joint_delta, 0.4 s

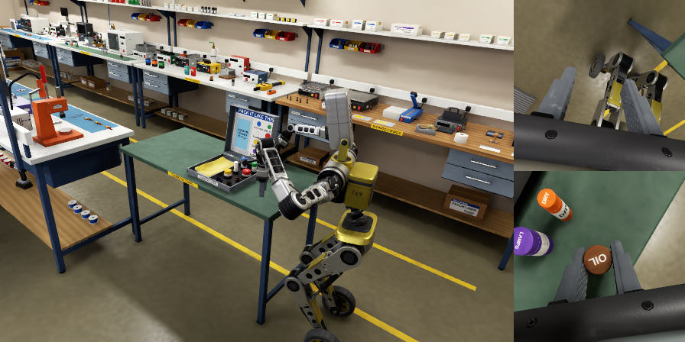R joints 88 66 -94 63 111 -58 -38, 570 -471 62, 47 25 -85, 47 -88 0, 26. L joints 145 79 -108 120 118 -115 61, 291 339 251, 0 0 -100, 26 -97 0, 51. Torso joints 316. Base. Camera -231 1607 1019, 36 -82 -44, -90 -42 5

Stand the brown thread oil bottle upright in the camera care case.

R531584507644449485584489
